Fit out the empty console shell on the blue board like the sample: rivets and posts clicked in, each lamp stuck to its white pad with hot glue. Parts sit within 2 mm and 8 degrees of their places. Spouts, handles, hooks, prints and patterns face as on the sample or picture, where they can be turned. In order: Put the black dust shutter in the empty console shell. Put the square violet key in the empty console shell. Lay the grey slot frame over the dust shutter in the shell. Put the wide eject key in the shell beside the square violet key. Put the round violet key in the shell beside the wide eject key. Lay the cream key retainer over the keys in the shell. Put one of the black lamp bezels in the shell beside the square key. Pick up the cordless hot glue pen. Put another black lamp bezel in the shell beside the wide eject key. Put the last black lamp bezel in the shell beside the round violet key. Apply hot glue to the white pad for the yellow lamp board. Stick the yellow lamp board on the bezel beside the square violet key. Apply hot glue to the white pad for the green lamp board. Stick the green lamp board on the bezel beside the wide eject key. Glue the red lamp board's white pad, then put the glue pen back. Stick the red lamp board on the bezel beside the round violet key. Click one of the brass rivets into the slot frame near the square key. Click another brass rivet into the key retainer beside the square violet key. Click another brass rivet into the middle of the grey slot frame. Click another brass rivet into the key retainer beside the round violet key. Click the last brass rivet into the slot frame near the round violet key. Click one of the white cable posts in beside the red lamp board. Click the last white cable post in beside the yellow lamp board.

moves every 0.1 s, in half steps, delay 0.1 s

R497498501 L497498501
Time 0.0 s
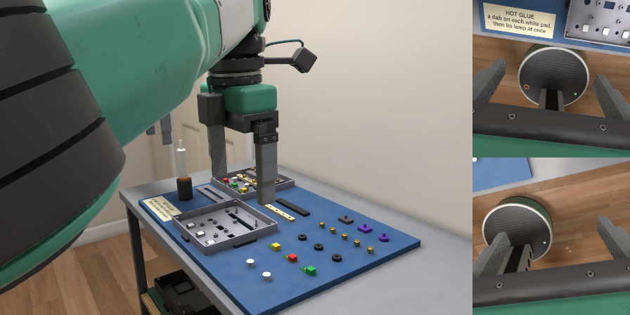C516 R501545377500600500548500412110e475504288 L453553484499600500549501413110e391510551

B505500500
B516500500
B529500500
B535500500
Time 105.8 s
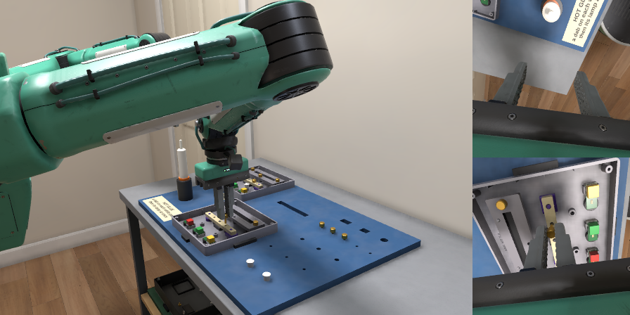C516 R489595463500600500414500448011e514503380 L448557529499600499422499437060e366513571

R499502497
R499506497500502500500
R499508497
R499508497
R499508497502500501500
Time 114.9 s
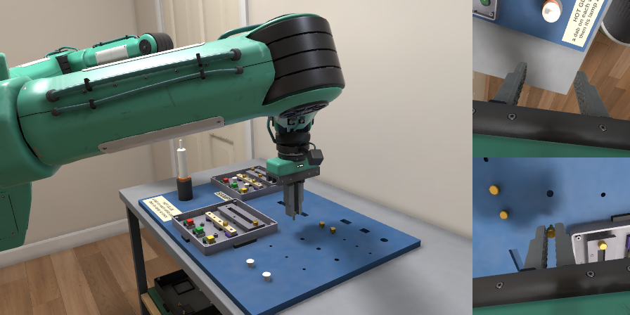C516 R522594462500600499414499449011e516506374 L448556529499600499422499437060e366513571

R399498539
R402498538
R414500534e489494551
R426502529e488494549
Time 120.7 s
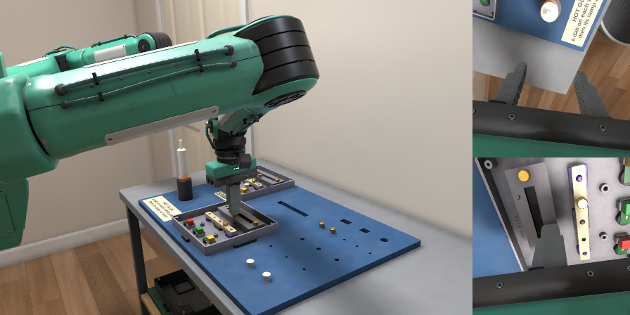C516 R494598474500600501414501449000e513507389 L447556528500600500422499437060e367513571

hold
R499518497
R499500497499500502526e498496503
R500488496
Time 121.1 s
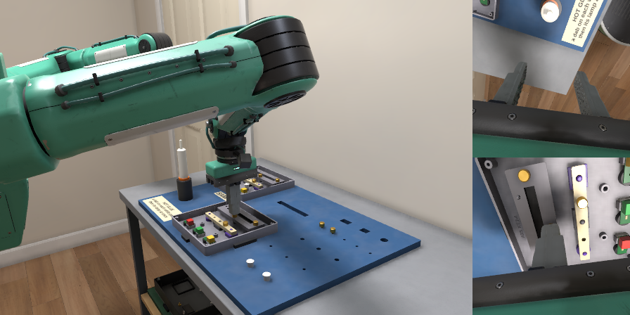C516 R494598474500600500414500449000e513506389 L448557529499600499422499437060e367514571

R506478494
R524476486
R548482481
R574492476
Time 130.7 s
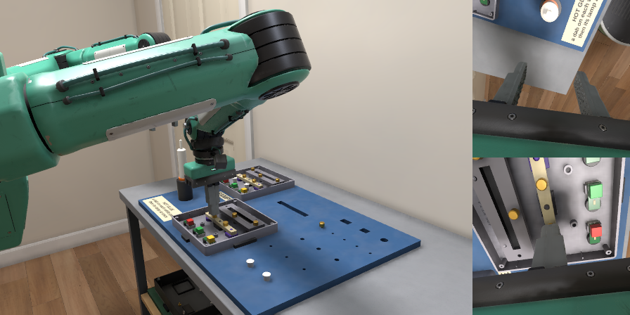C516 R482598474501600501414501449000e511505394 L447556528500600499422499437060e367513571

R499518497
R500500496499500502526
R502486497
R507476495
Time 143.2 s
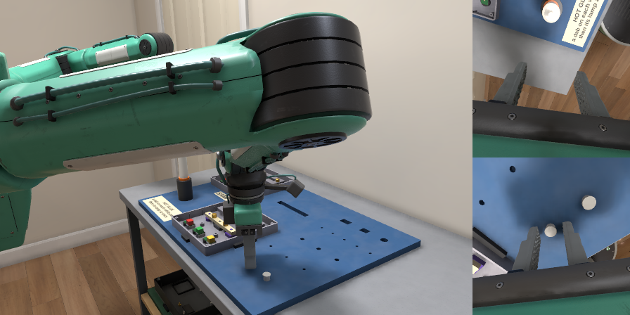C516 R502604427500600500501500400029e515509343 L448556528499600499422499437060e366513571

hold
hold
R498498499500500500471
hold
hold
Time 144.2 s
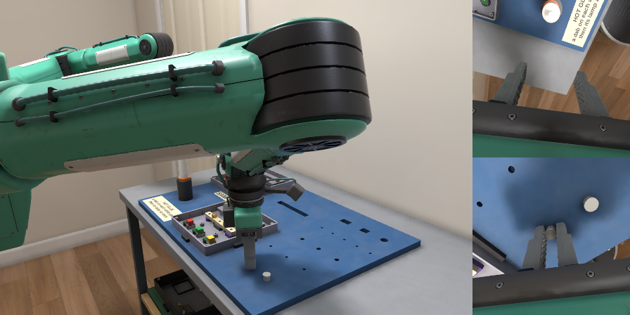C516 R502604427500600500501500400014e515508343 L448556528499600499422499437060e366513571

R486454517e498476515
R474450538e501476538
R459464564e507478568
R447482585e509490597
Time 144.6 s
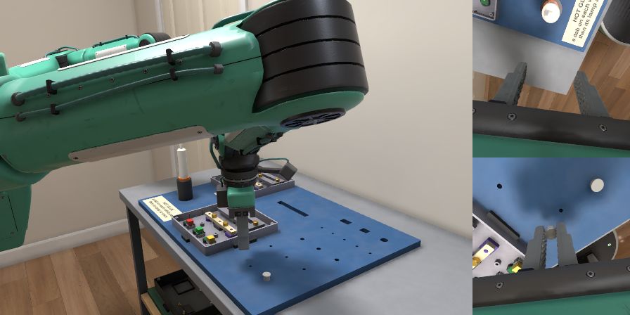C516 R497595435500600500501500400014e515503351 L448556528499600499422499437060e366513571

R441496595e506502614
R440498597e500502613
R441498595e492504613
R440500592e488506606
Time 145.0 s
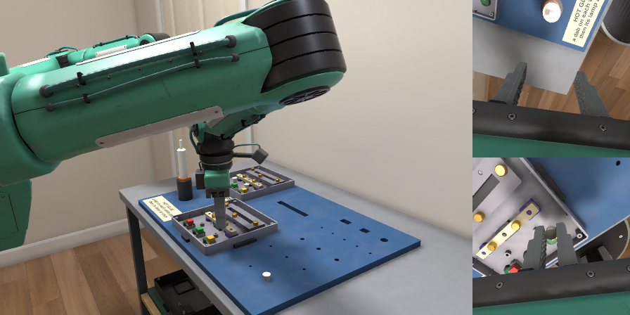C516 R484594456500600499501499400014e515503375 L448557529499600499422499437060e366513571

R445506584e485510595
R455512571
R472518544
R486522520
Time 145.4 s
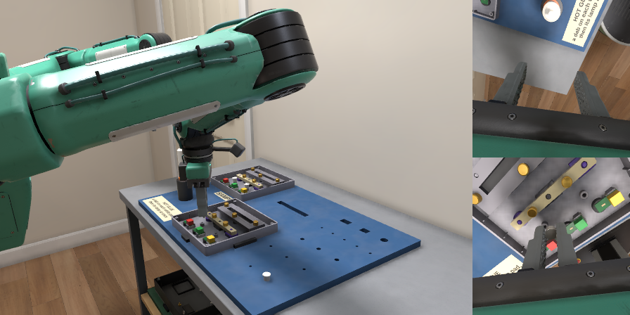C516 R475597471500600499501499400014e512505393 L448557529499600499422499437060e366513571

R495514504
hold
hold
hold
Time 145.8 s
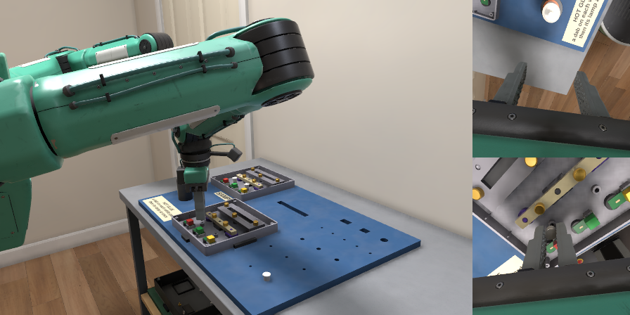C516 R474599472500600500501500400014e512507394 L448556529499600499422499437060e366513571

hold
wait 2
R500498496
hold
hold
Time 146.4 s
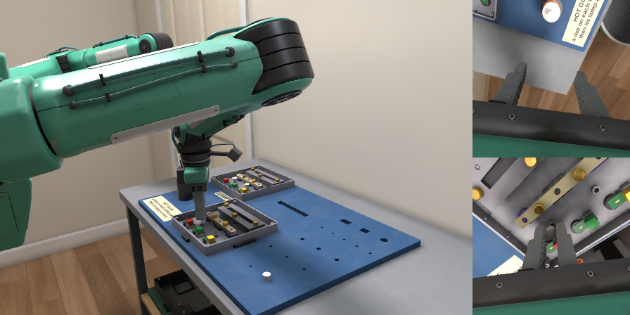C516 R474599472500600500501500400014e512507394 L448557529499600499422499437060e366513571

hold
R499500497
R499504497502500501500
R499508497
R500510496
R499510497
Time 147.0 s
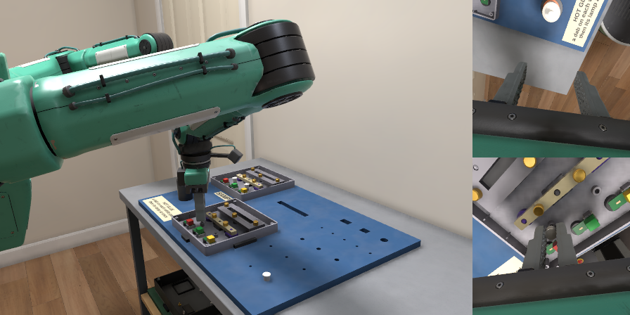C516 R474600472499600500501501400014e512508394 L448557529499600499422499437060e366513571

R499510497
R499508497
R499512497
R499516497
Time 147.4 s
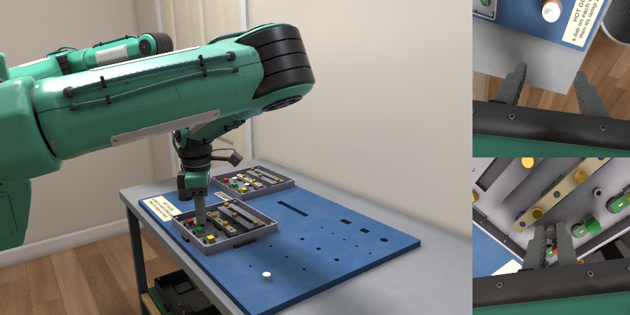C516 R474601472499600501501501400014e512509394 L448556528499600499422499437060e366513571

R499520497
R499520497
R499520497
hold
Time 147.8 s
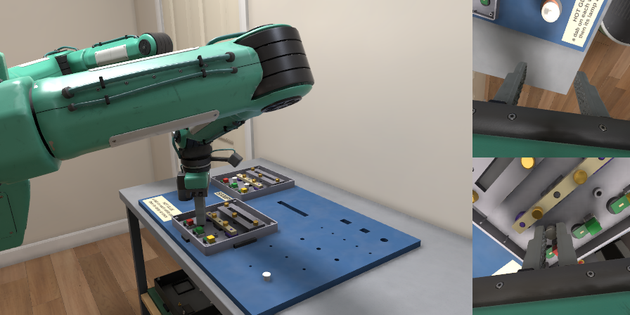C516 R474602472500600501501501400014e512509394 L448556528499600499422499437060e367513571

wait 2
R499508497
R499500497500500500510
R499498497500500500505
R499494497
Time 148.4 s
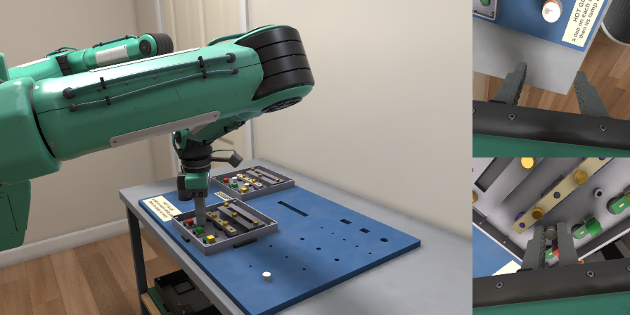C516 R475602472499600500501500400024e512509394 L448557529499600499422499437060e366514571

R499476495
R503462488503498499510
R519460463501496498500
R537466436500492500500e514474427
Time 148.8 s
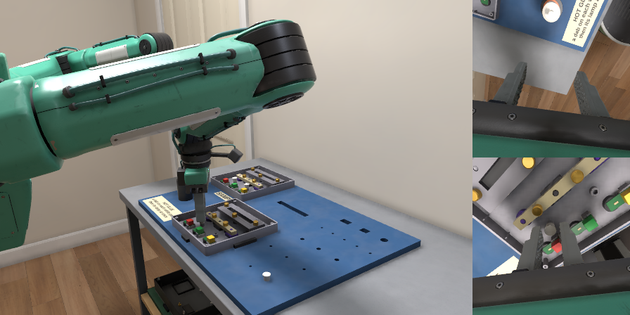C516 R475597470500600501502501400029e513505389 L448556529499600499422499437060e366513571

R551480416500488500500e516482408
R556494407500488500500e515494398
R558500404500488500500e511502393
R558498404499486502500e504504392
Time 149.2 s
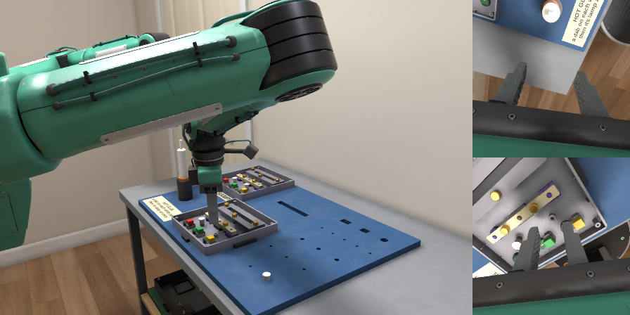C516 R486594452500600501510501401029e516503367 L448556528499600499422499437060e366513571

R556498403497486501500e498504395
R556500403498488499500e492504394
R556500403500488500500
R556502407500488500500
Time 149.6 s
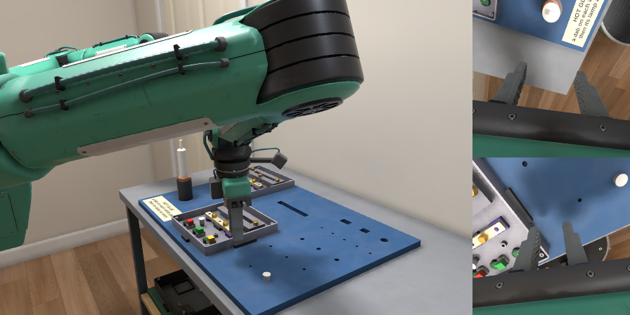C516 R499594432500600501520501402029e514504343 L448556529499600499422499437060e366513571

R550512418498490499500
R539524432498492499500
R523530460498494499500e493512475
R510528483
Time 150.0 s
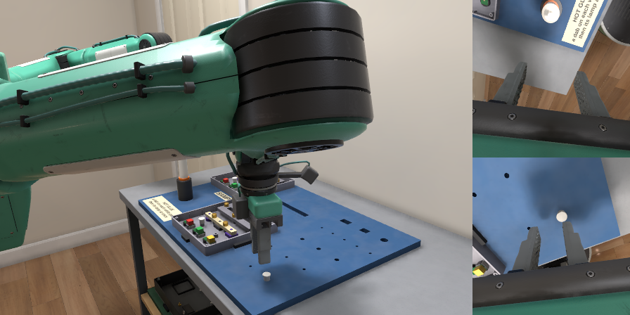C516 R509597416499600501527501404029e511507329 L448556528499600499422499437060e366513571

R502514497
R498504499
hold
hold
hold
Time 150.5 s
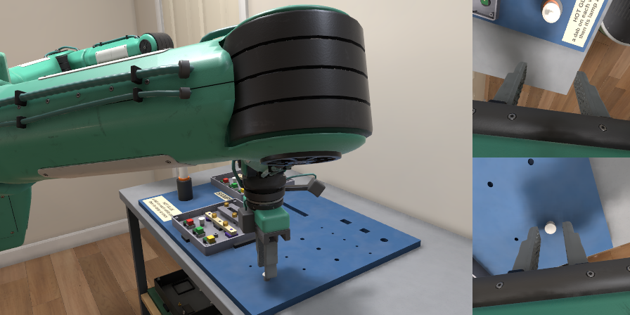C516 R510600415500600500527500404029e511508329 L448556528499600499422499437060e366513571

hold
R496498502
hold
hold
hold
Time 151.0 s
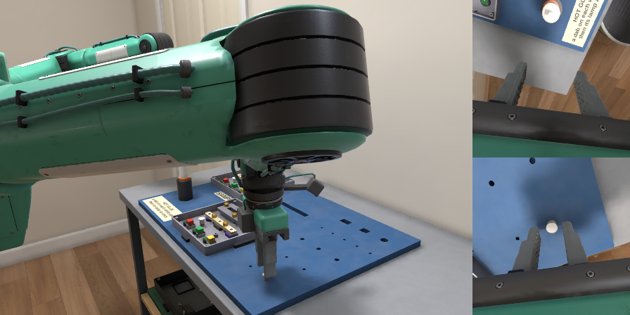C516 R509600416500600500527500404029e511508329 L448556528499600499422499437060e366513571

R499508497
R499518497
R498520499
R500514500
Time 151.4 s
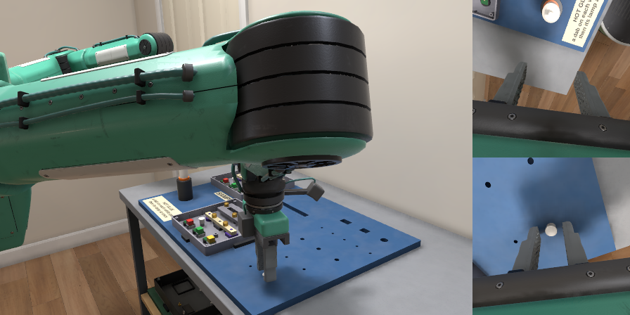C516 R509603415500600500527500404029e512509330 L448556528499600499422499437060e366513571

R498508499
R498502499
hold
R498498499500500500471
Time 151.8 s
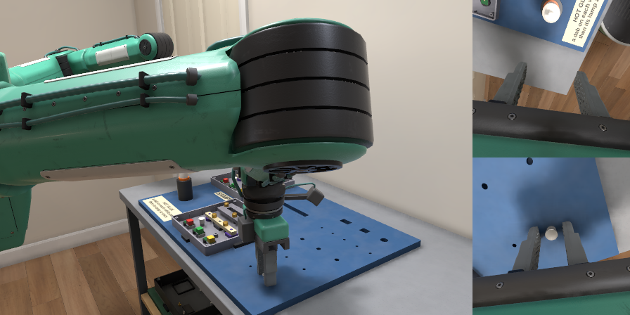C516 R509605415500600500527500404029e512510330 L448556528499600499422499437060e366513571

hold
hold
hold
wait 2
R498484499
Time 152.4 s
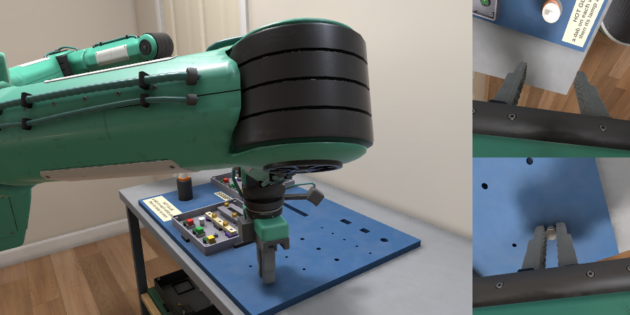C516 R509605415500600500527500404014e512510330 L448556528499600499422499437060e366513571

R496470502
R487456515
R477450533
R463462557e513474561
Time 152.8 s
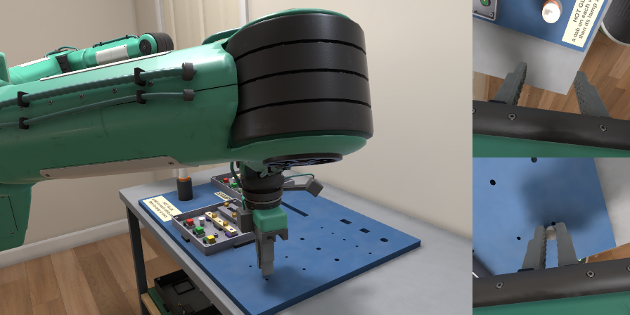C516 R508598418500600500527500404014e512506332 L448556528499600499422499437060e366513571

R450482579e521480593
R444494590e521490604
R442498593e516500613
R442498593e510500612
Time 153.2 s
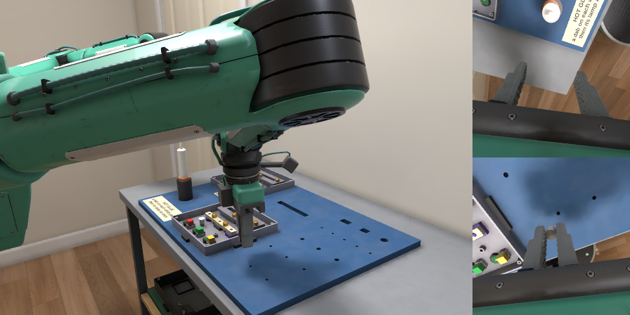C516 R497594435500600500527500404014e516503353 L448557529499600499422499437060e366513571

R444500590e504500606
R448506579
R459512564
R473518542
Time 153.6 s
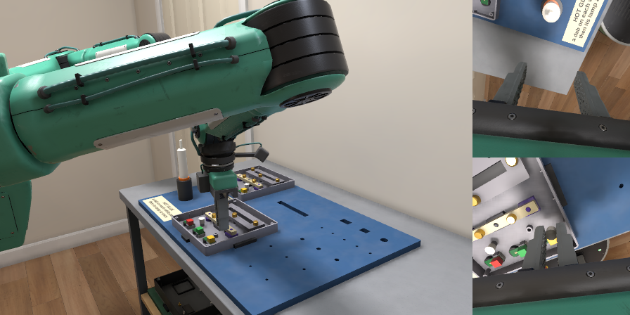C516 R486595453500600500527500404014e516504374 L448557529499600499422499437060e366513571

R486520520
R495514504
hold
hold
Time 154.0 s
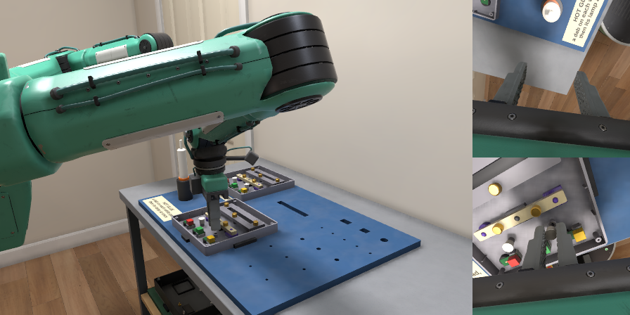C516 R483599458499600500527500404014e516506377 L448556529499600499422499437060e366513571

hold
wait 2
R500500496
hold
R500498496
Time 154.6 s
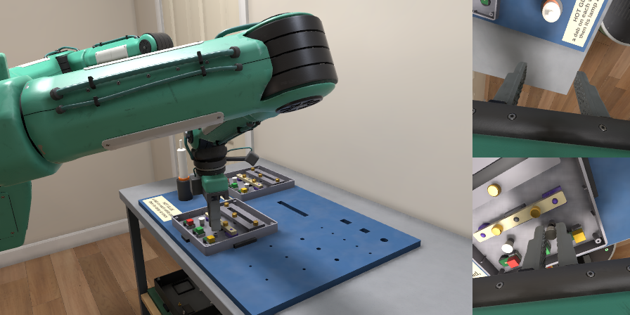C516 R483599457499600500527500404014e516506377 L448557529499600499422499437060e366513571

hold
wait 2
R498502499
R498506499
R499508497499502502500
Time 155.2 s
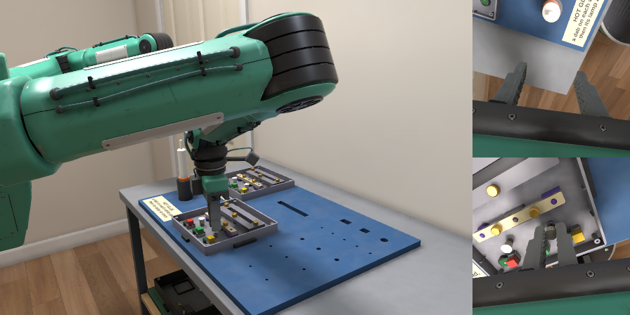C516 R483599457499600500527500404014e516507377 L448556529499600499422499437060e366513571

R499508497
R499510497500500500500
R499510497
R499510497
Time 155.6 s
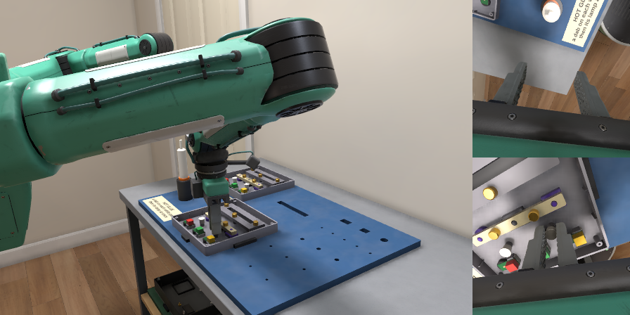C516 R484601457499600500527500404014e516508378 L448556529499600499422499437060e366513571

R499512497
R499516497
R499520497
R499520497
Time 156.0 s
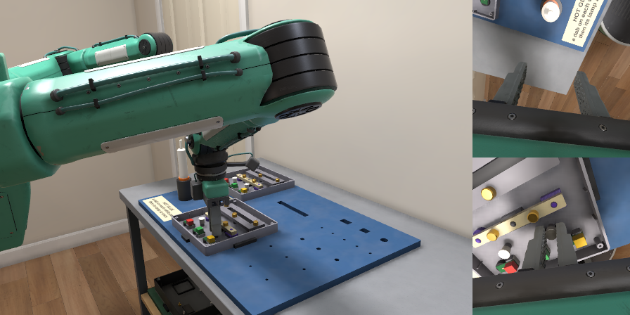C516 R483602457499600500527500404014e516508378 L448556528499600499422499437060e366513571

hold
R499520497
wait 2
R499508497
R499500497500500500510
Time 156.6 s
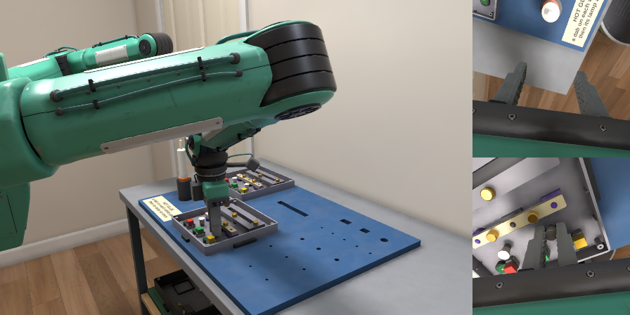C516 R483602457499600500527500404014e516509378 L448556528499600499422499437060e367514571

R499498497500500500505
hold
hold
R497494498
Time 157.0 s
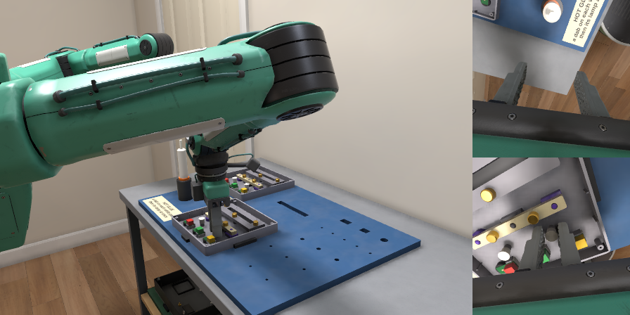C516 R484602457499600500527500404019e516509378 L448557529499600499422499437060e366513571

R498480499
R499462497e497474494
R499438497
R502420497501500498540
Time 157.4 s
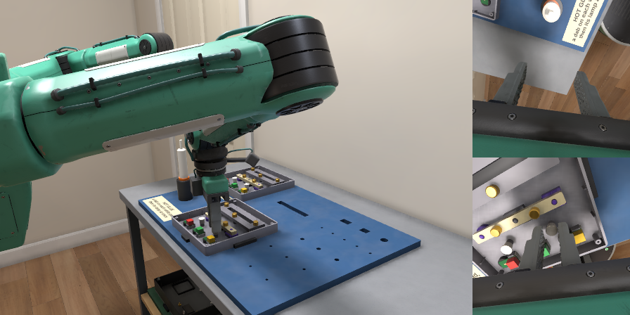C516 R484597457499600500527500404019e515504376 L448556529499600499422499437060e366513571

R509416484500500500540
R520426470500500500531
R534450448
R548476428e499490417
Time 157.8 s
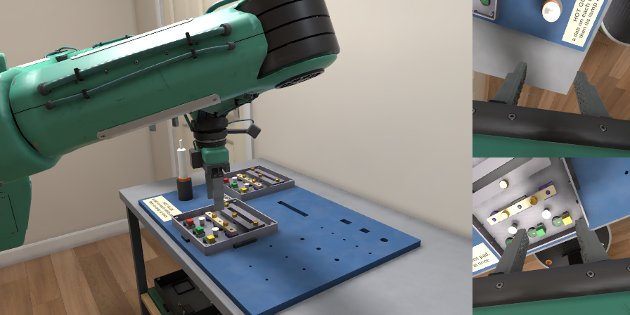C516 R487580453500600500527500404060e514497365 L448556529499600499422499437060e366513571

R554492418e497500408
R553498420e495506409
R545502429
R538502441
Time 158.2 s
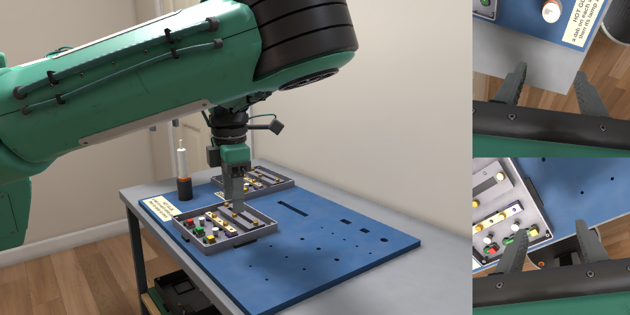C516 R498579437500600500527500404060e513497346 L448556528499600499422499437060e366513571

R527504458
R515506474
R506506490
R502502497
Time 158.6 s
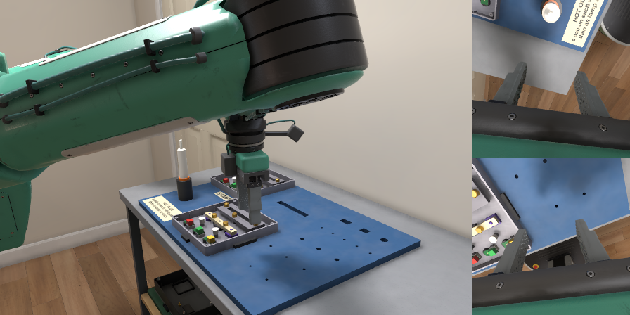C516 R503580429500600500527500404060e512499339 L448556528499600499422499437060e366513571

hold
hold
hold
hold
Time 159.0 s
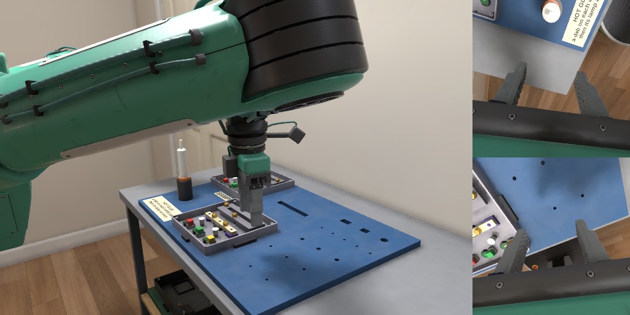C516 R504580429500600500527500404060e512499339 L448556528499600499422499437060e366513571

hold
hold
hold
hold
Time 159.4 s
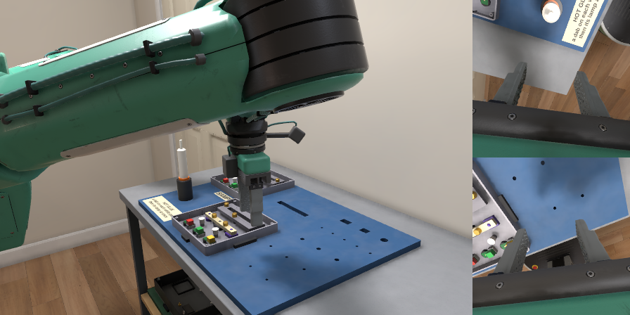C516 R504580429500600500527500404060e512499339 L448556528499600499422499437060e366513571

done
